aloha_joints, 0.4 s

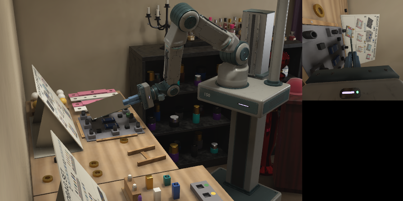R joints 8 54 -21 134 3 -82 -72, 540 -255 119, 87 -45 -22, 19 -10 98, 3. Torso joints 558. Base. Camera 1631 901 760, -68 -63 -37, -68 74 0
[0.137, 0.939, -0.371, 2.342, 0.046, -1.434, -1.264, 0.03, 0.558, 0.000, 0.000, 0.000]

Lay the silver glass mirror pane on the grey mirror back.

[0.137, 0.966, -0.363, 2.337, 0.062, -1.463, -1.265, 0.00, 0.558, 0.000, 0.000, 0.000]
